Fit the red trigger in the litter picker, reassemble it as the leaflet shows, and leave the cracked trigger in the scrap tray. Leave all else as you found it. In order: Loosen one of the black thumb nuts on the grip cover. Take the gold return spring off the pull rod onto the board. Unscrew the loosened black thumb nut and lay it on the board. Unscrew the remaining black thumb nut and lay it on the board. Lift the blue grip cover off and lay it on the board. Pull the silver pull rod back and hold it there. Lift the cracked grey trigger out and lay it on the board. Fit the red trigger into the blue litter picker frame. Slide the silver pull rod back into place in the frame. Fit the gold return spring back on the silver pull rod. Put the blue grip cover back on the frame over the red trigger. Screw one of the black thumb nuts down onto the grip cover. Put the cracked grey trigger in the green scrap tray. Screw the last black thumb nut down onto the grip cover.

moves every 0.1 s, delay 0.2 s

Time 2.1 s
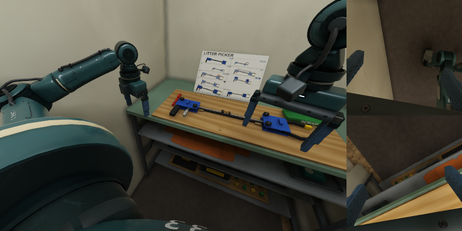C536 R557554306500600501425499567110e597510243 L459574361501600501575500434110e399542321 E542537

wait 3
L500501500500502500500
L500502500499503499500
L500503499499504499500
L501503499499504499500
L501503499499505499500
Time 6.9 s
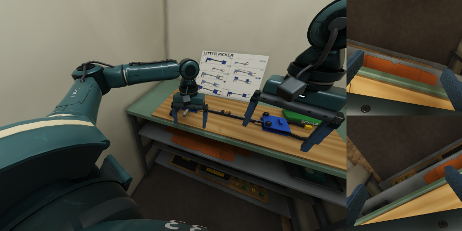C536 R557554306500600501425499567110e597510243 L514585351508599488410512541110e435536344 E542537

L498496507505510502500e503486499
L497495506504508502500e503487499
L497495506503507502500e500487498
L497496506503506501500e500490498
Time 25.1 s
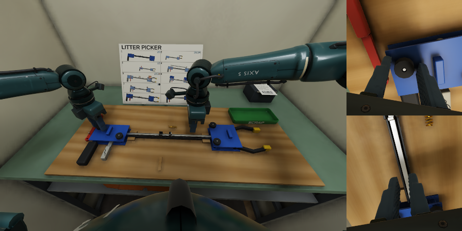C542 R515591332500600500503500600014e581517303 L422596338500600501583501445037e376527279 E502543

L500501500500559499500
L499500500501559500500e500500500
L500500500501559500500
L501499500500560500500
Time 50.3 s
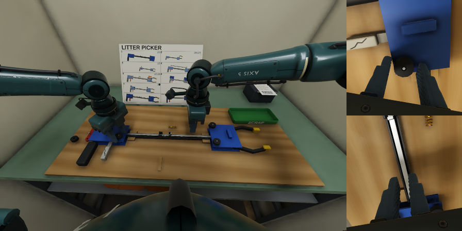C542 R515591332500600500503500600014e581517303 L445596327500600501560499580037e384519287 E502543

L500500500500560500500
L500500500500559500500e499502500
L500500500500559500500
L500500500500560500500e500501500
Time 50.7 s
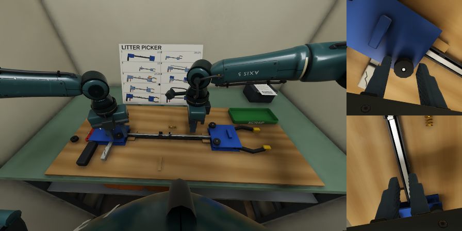C542 R515591332500600500503500600014e582517303 L445596327500600501599500516037e384521287 E502543

L499500499500560500500
L500499500500559500500
L500500500500559500500e499501500
L500500500501560500500
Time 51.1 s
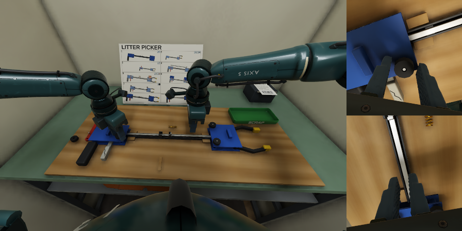C542 R515591332500600500503500600014e581517303 L445596326500600501576501435037e384521287 E502543

L500500500501560500500
L500500500500559500500e501501501
L500500500500560500500
L500500500500560500500
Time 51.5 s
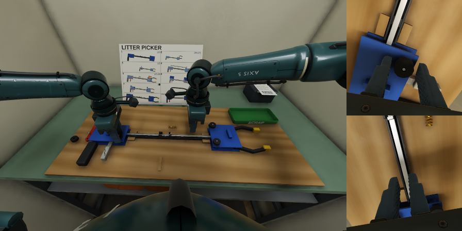C542 R515591332500600500503500600014e582517303 L445596327500600501500501400037e383523287 E502543

L500500500500560500500e499502500
L500500501500559500500
L500500500500559500500e500500500
L500501500500560499500
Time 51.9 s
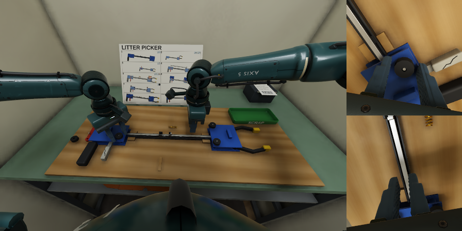C542 R515591332500600500503500600014e581517303 L445596327500600501417500445037e383524287 E502543

L500500500501547499463
L500500500501523500500
L500499500500506500500
hold
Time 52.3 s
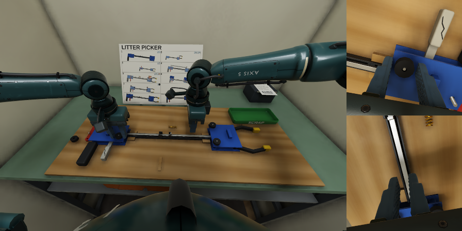C542 R515591332500600500503500600014e582517303 L445596327500600501400500505027e383525287 E502543

L500500500
L500500500500500500500
L500500500500487500500e501496500
L500500500500464500500
L500500500500447500500
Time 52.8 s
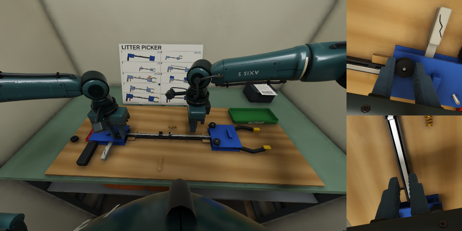C542 R515591332500600500503500600014e582517303 L445596327500600501400500506026e383525287 E502543

L500500500499442500500e500498500
L500500500499440500500
L500500500499440500500
L500500499499441500500e501496500
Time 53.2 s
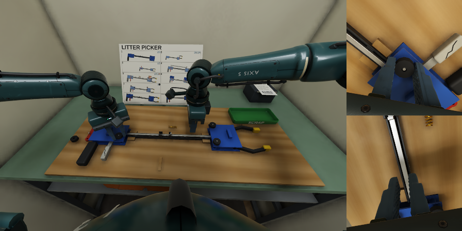C542 R515591332500600500503500600014e582517303 L445596327500600501424501435026e383523287 E502543

L500500499499440500500
L500500499499440500500
L500500500499440500500e502497501
L500500500499440500500
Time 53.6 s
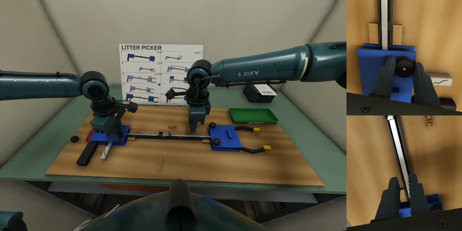C542 R515591332500600500503500600014e581517303 L445596327500600502490502400026e383523287 E502543

L500500500499440500500
L500500500499440500500e502497501
L500500500499441500500
L500499500499440499500
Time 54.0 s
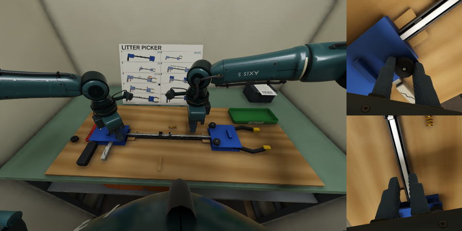C542 R515591332500600500503500600014e581517303 L445596327500600502570502429026e383522287 E502543

L500499500499440499500e500496499
L501499500499440499500
L501499500500441499500
L500499500500441500500e500496499
